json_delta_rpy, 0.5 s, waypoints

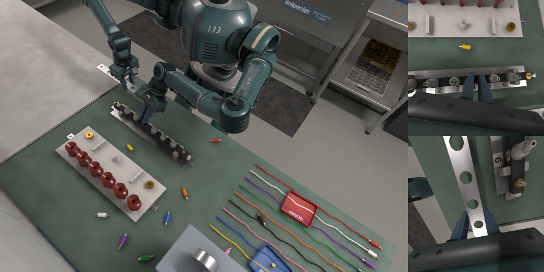R 325 -205 65, 0 0 -100, 100 1 0, 31. L 419 -13 83, 47 -13 -87, -25 -97 0, 10. Base. Camera 780 478 834, -49 -29 -82, -61 78 9

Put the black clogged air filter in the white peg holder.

{"right": {"position": {"x": 0.2, "y": 0.0, "z": 0.0}, "grip": 0.00}, "left": {"position": {"x": 80.8, "y": 37.7, "z": 12.8}, "rotation": {"roll": 0.1, "pitch": 0.1, "yaw": 0.1}, "grip": 0.00}, "base": {"forward": -0.1, "left": 0.1, "turn_left": 0.0}}
